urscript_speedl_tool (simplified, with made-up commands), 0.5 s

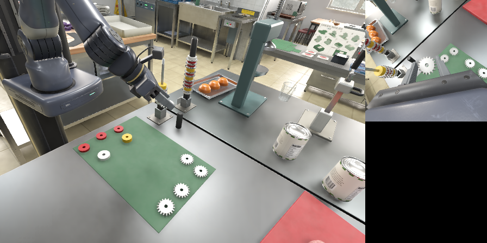R -10 316 509, 67 71 23, 34 -1 -94, 47. Base. Camera 512, 7 61 79, 99 -11 0

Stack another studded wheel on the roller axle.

speedl(in_tool([0.117, -0.181, -0.081, 0.08, 0.00, -0.07]), a=5)
rq_move(154)
set_base([0.000, 0.000, 0.000])
